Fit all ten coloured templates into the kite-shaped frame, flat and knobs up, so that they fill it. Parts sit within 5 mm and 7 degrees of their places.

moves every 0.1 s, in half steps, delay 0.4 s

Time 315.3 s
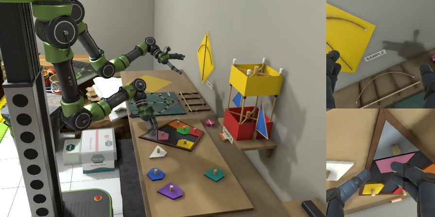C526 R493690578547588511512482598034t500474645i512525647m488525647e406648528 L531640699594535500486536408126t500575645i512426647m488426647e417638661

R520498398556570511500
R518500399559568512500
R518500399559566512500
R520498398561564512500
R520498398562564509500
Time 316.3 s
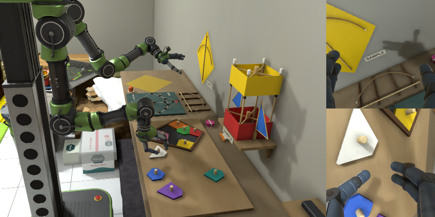C526 R502690533557580519581442498034t500474645i512525647m488525647e400649524 L531640699594535500486536408126t500575645i512426647m488426647e417637661

R517498403553570515500
R518496407546570526500
R519496413534568539500
R519496421525566549500
R517496428515562550500
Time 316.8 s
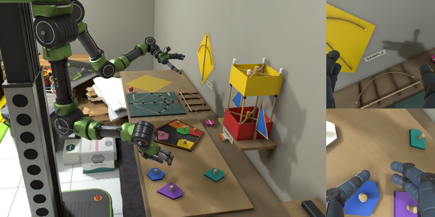C526 R507690510564573524566464434034t500474645i512525647m488525647e406648522 L531640698594535500486536408126t500575645i512426647m488426647e417637661

R515498436507558546500
R511504452502544532500
R504510468499530519500
R500514484498516509500
R499514494
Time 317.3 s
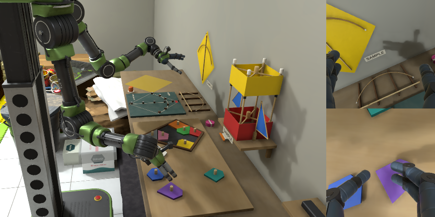C526 R511690491548587512527498404034t500474645i512525647m488525647e418647514 L531640698594535500486536408126t500575645i512426647m488426647e417637661

hold
hold
hold
hold
R498518500t500505500i500495500m500495500
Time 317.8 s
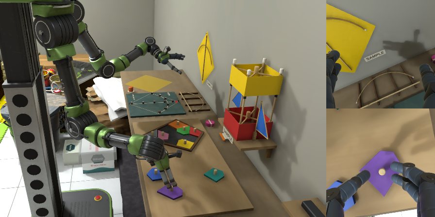C526 R512693486538592504509500400034t500474645i512525647m488525647e420646513 L531640698594535500486536408126t500575645i512426647m488426647e417638661

R499534502
R499536502t500505500i500495500m500495500
R498526500t500505500i500494500m500495500
R498514500t500505500i500495500m500495500
R498508499t500505500i500494500m500495500
Rt500505500i500494500m500495500
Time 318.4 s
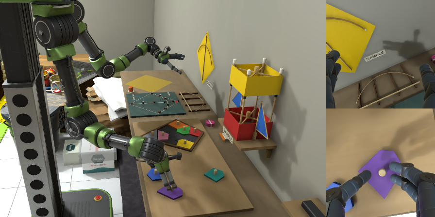C526 R513698486538592503509500400025t500479645i512520647m488520647e420646513 L531640698594535500486536408126t500575645i512426647m488426647e417638661

Rt500505500i500494500m500495500
R498500500t500505500i500494500m500495500
Rt500505500i500494500m500494500
Rt500501500i500499500m500494500
Rt500502499i500497499m500498499
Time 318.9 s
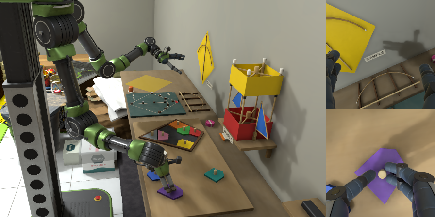C526 R513700486538592503509500400012t500485645i512513647m488515647e420646513 L531640698594535500486536408126t500575645i512426647m488426647e417637661

Rt500505497i500495497m500496497
R498500500t500509496i500493497m500494497
R498492500t500507497m500495498
R498480500t500505498i500496498m500496499
R498458500
R499440502
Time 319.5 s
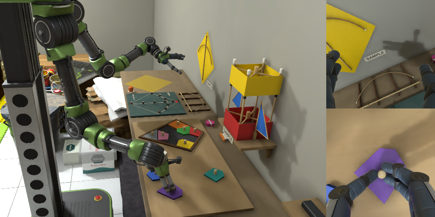C526 R513700486538592503509500400005t500488645i512509647m488511646e420646513 L531640698594535500486536408126t500575645i512426647m488426647e417638661

R499438511m500495498
R498448525
R497466554500500498500
R497482585498500499500
R498494614497500497500
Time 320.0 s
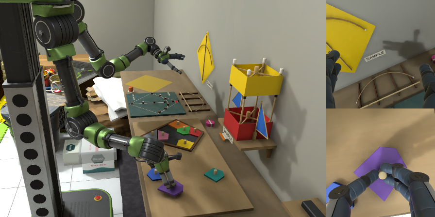C526 R513692486538592503509500400004t500489645i512508646m488511647e420646513 L531640698594535500486536408126t500575645i512426647m488426647e417637661

R498498630495500497500
R495500637495500497500
R496498639i500497499
R495500637497500497500t500505498i500496499m500494498
R497498637497500497500t500506498
